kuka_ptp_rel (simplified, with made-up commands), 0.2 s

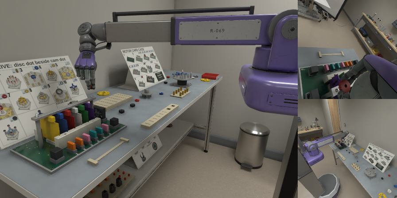R joints -1 88 244 34 -103 -112, 712 111 177, 0 0 -100, -44 90 0, 20, tips 16 28 122, 24 63 123, 6 64 123, -8 29 64, -17 31 57. Torso joints 704. Base. Camera 236 813 394, 30 -90 -32, -95 -32 2

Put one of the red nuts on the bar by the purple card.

PTP_REL {A1 0.05, A2 0.06, A3 0.5, A4 0.00, A5 -0.08, A6 -0.01}
GRIP(5.2)
